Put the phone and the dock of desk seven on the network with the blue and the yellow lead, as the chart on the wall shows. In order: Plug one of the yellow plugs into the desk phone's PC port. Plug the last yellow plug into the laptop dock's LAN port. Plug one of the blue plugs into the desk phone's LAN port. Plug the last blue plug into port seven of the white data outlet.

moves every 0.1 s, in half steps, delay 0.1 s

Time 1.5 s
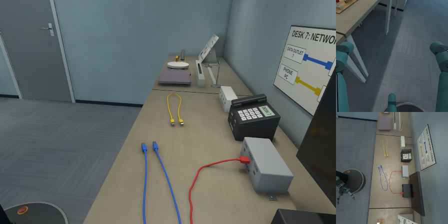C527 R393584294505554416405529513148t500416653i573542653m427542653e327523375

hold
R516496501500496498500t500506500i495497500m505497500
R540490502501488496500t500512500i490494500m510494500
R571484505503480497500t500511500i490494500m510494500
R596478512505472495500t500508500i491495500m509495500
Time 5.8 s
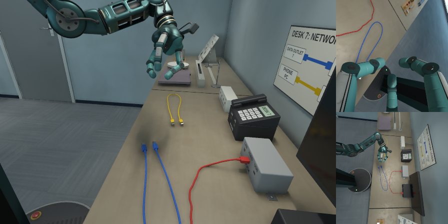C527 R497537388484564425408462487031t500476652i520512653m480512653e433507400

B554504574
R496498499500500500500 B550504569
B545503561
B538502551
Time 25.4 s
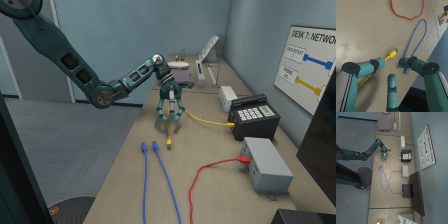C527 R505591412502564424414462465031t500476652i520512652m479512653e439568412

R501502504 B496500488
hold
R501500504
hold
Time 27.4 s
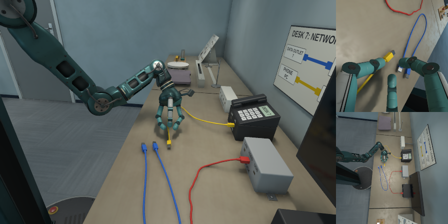C527 R504595407499564424413462469031t500476652i520512652m479512653e438573409

R498534453
R498536463
R498536479
R500532492t500502500i498499500m503498500
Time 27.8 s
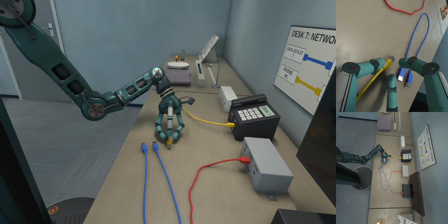C527 R504602398499564424413462469031t500476652i520512652m479512653e435576404

R500522500t500505500i496498500m505497500
R500510500
R498508500t500503501i496498500m504497500
R500508500t500503501i496498500m504498500
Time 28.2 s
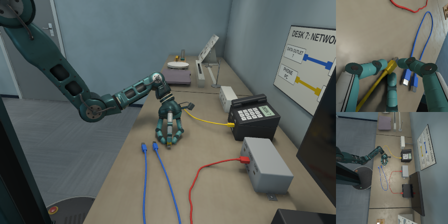C527 R504606398499564423413462469022t500482652i518510652m484509652e434577403

R498508500t500498501i496498500m499500500
R498510500i496498500m499500500
Ri496498500
R498510500i496498500
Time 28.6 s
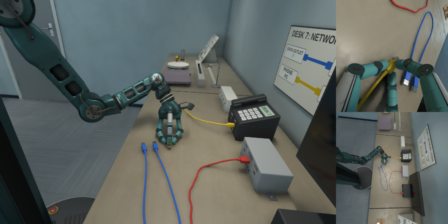C527 R504606398500564423413462469016t500483652i513508652m485509652e434577403

R498512500i496497500
Ri495497500
Ri495497500
Rt500499501i499499499m501500500
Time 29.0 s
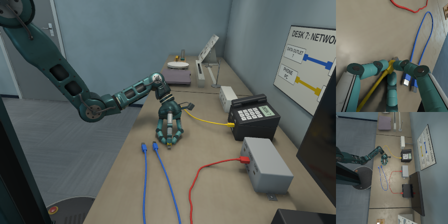C527 R504606398500564423413462469013t500483651i509505653m485508652e434577403

Rt500502500i496498497m504497498
Rt500505498i492495494m508495496
Rt500507497i491495494m511494494
Rm510494495
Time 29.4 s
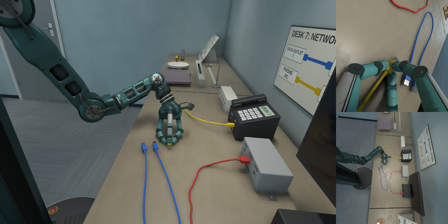C527 R504606398500564423413463469009t500484651i506504652m486508652e434577403

Ri493496496
R496498499m509494495
R498472498
R509442494503492503500m509494495
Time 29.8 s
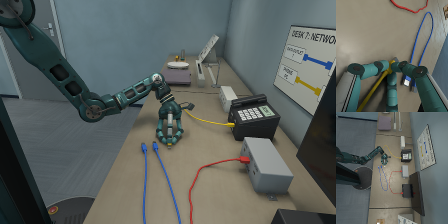C527 R504606398499564423413462469008t500484651i505503651m487508651e434577403

R529418488507476504500t500505498i499500500m506495497
R545416479511460504500m505495497
R559422472513450505500i501500500m505495497
R564434469513444505500m505494497
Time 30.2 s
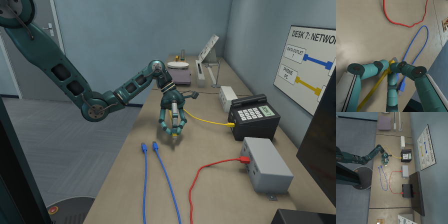C527 R509592395509568427420462454008t500484652i504502651m487508651e437576402

R566442467513442505500t500506497i499499500m506494497
R564454469511442504500t500507497m507493496
R558470469508442502500t500508496i497498499m508492495
R553488472506444499500t499507496i499499499m507492495
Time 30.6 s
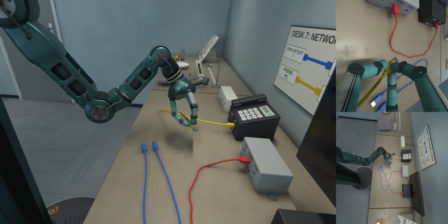C527 R523580389533575443446465423008t500484652i505503651m487508652e445573396

R549504473503446497500t499506497i501500500m506493496
R544520475499446494500m505493496
R538536475496448489500m505493496
R535546479496448489500m505493496
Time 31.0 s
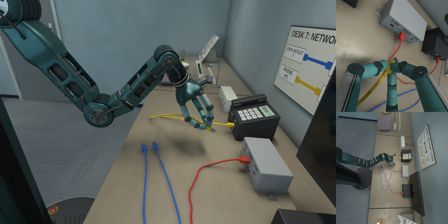C527 R534580384554575461479468408008t500484651i505503651m487508651e448572387

R533550478494450489500i500499500m505493496
R538550477494452489500i500499500m506492496
R543552479494456489500m505493497
R549546482496464491500i500499500m506492496
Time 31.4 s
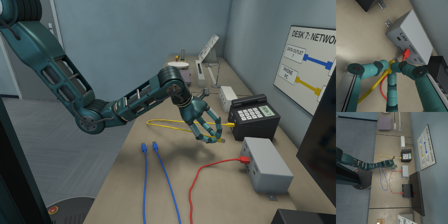C527 R542590380570569481509465407008t500484651i505503651m487508651e445574380

R550538488497480493500i500499500m506492496
R540524494498492498500t499508497i499499500m507491496
R521512498t499508496i498498499m508491495
Ri499499499m506491495
